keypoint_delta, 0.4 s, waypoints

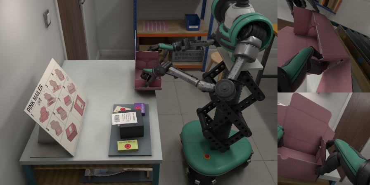R 101 811 1511, -63 75 -18, -78 -61 18, 86, tips 14 -5 124, 22 96 125, 6 97 125, -10 40 66, -21 39 59. L 35 879 1297, -52 85 -10, 19 0 -98, 0, tips 11 -37 124, 23 -48 125, 8 -48 122, -10 -43 56, -22 -42 51. Base. Camera 901, 0 58 81, 100 0 0

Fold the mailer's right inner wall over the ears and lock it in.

R471492485544513530532543482t502503501i502500500m500500500r500500500l500500500 L500515500506504500507504500t508461480i494519490m497510495r500500500l501500500 B500500501
